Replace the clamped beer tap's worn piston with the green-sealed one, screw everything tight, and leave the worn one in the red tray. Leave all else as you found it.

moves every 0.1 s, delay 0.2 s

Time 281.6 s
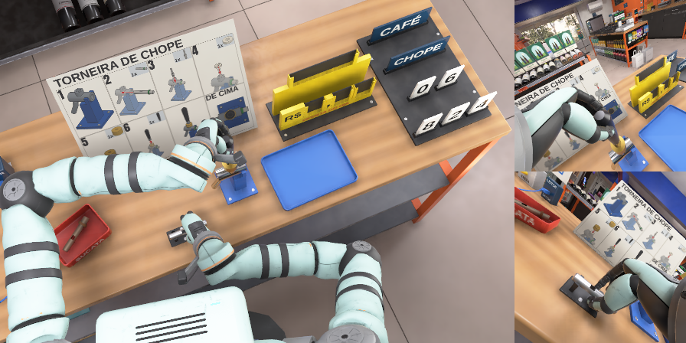C570 R458830332478596515463477590005t513525604i513551606m505536562e551799305 L483773362540591511527500404022t513478605i518444605m503443605e398742322

R500498499t500501500i500496499
R500494499t500504498i501491497m500500499
R500490499t500508497i502487496m500500497
R500486499t501511496i502488496
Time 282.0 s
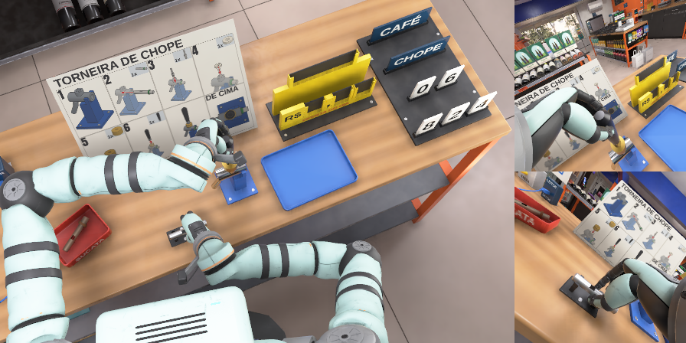C570 R458830332478596516464477590004t513526605i513550606m505536562e551799305 L483773362540591511527500404022t513478604i518444605m503443605e398742322

R500483499m500500497
R500484499m500500497
R500488499
R500493499m500500497e500496504
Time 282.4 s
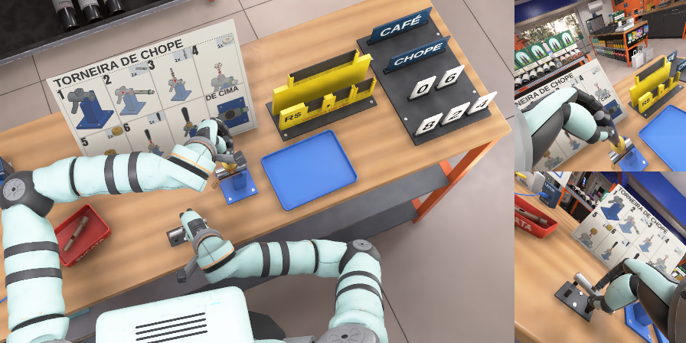C570 R458824332478596515463477590003t513527604i513548605m505536559e550799306 L483773362540591511527500404022t513478604i518444605m503443605e398742322

hold
hold
Rm500500498
hold
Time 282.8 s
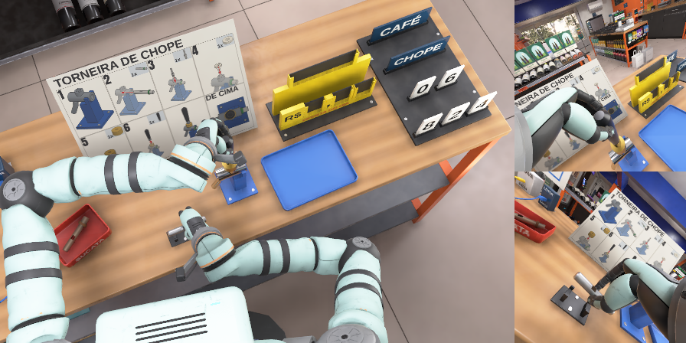C570 R458822332478596516463477590003t513527604i513548605m505536556e550798306 L483773362540591511527500404022t513478604i518444605m503443605e398742322

R504497500
R511496502500500499500m500501498
R520494505
R528492508501500498500
R536490511501500498500e535481502
